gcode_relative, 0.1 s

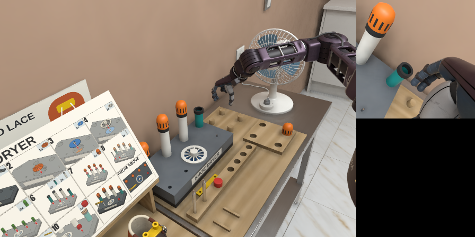R 483 -384 238, 0 1 -100, 91 -41 0, 51, tips 12 7 105, 20 71 105, 5 71 105, -8 34 55, -18 33 50. Base. Camera 322 514 794, 30 -77 -57, -95 -31 -8

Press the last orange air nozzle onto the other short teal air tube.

G91 G1 X-19.4 Y-9.4 Z-9.2 A0.0 B-0.2 C-1.3 S51.8
